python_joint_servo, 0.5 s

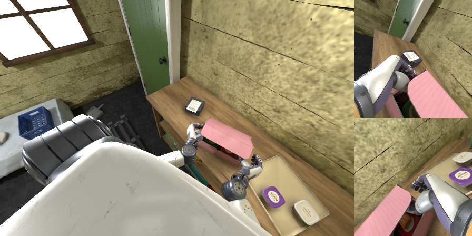R joints -6 24 -44 108 -59 -64 161, 484 -143 143, 86 35 -37, 38 -92 0, 52, tips 15 13 125, 21 80 126, 4 81 125, -13 81 122, -28 83 109. L joints -9 12 -34 104 -65 -55 155, 503 132 139, 87 -33 -37, -36 -93 0, 0, tips 15 -35 124, 20 -50 125, 4 -50 123, -13 -61 120, -28 -49 109. Torso joints 903. Base. Head 36 54. Camera 109 43 754, 47 34 -81, 58 -81 0
right.servo_j([-0.099, 0.414, -0.775, 1.890, -1.038, -1.124, 2.807])
right.gripper.move(0.052)
right.move_thumb(0.015, 0.013, 0.125)
right.move_index(0.021, 0.080, 0.126)
right.move_middle(0.004, 0.081, 0.125)
right.move_ring(-0.013, 0.081, 0.122)
right.move_little(-0.028, 0.083, 0.109)
left.servo_j([-0.165, 0.215, -0.595, 1.818, -1.132, -0.965, 2.704])
left.gripper.move(0.000)
left.move_thumb(0.015, -0.035, 0.124)
left.move_index(0.020, -0.050, 0.125)
left.move_middle(0.004, -0.050, 0.123)
left.move_ring(-0.013, -0.061, 0.120)
left.move_little(-0.028, -0.049, 0.109)
torso.move(0.903)
base.move(0.000, 0.000, 0.000)
head.move(0.620, 0.951)

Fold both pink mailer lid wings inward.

right.servo_j([-0.193, 0.617, -0.724, 2.102, -0.945, -1.134, 2.763])
right.move_thumb(0.015, 0.013, 0.124)
right.move_index(0.021, 0.081, 0.125)
right.move_middle(0.004, 0.080, 0.125)
right.move_ring(-0.013, 0.080, 0.122)
right.move_little(-0.028, 0.082, 0.109)
left.servo_j([-0.162, 0.217, -0.596, 1.812, -1.123, -0.959, 2.699])
left.move_thumb(0.015, -0.045, 0.120)
left.move_index(0.020, -0.036, 0.119)
left.move_middle(0.004, -0.049, 0.123)
left.move_ring(-0.013, -0.062, 0.121)
left.move_little(-0.028, -0.049, 0.110)
